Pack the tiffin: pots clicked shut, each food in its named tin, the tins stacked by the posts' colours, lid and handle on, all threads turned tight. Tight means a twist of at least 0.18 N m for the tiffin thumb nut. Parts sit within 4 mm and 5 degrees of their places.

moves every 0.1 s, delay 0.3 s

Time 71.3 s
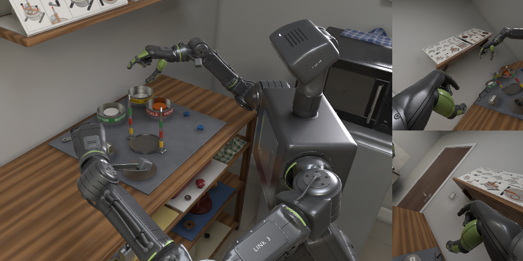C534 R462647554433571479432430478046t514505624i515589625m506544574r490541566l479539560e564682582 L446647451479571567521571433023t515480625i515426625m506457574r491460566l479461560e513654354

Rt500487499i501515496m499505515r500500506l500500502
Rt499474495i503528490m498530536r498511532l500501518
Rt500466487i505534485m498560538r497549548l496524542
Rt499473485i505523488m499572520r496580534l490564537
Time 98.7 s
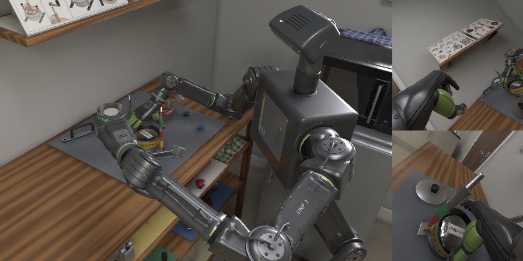C534 R466716562497600496420495440096t514472614i521621614m504622615r487622612l472616594e551701592 L457647455466571562534571438023t515480625i515426625m506457574r491460566l479461560e541654373

R501480499
R502475499e489494503
R502471499
R500472498500500501500
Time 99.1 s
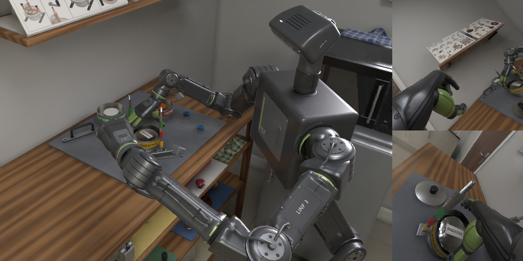C534 R466711562497600496420495440096t515472614i521621614m504622615r487622612l472616593e549699593 L457647455466571562534571438023t515480625i515426625m506457574r491460566l479461560e541654373

R492480493502499507500
R485489487503498514500
R482496487504498517500
R482502491504498517500
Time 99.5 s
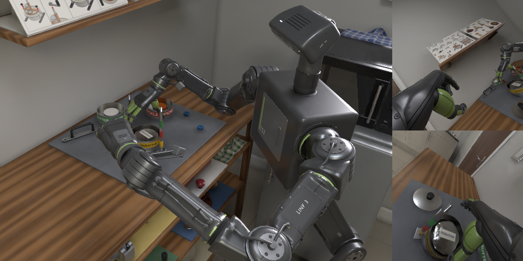C534 R464700561493600497420493440096t515472614i521621614m504622615r487622612l472616593e545696595 L457647455466571562534571438023t515480625i515426625m506457574r491460566l479461560e541654373

R486507500504498517500
R492510509504498517500
R499513514504498517500
R504513515503498516500
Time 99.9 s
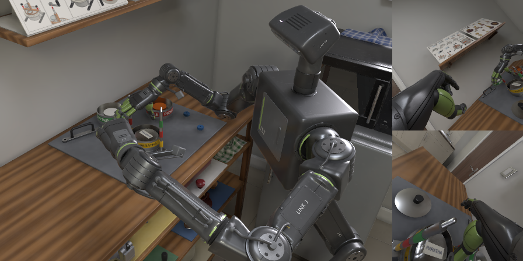C534 R455701558468595502426477436096t515472614i521621614m504622615r487622612l472616593e547701591 L457647455466571562534571438023t515480625i515426625m506457574r491460566l479461560e541654373

R504508509502499510500
R502502503
hold
hold
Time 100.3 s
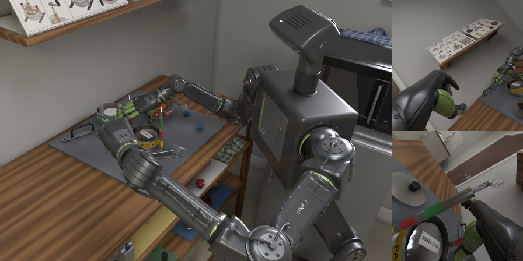C534 R454706563449586505434465433096t515472614i521621614m504622615r487622612l472616593e559706587 L458646455466571562534571438023t515480625i515426625m506457574r491460566l479461560e541654373

hold
hold
R502501499
R502505499
R502510499
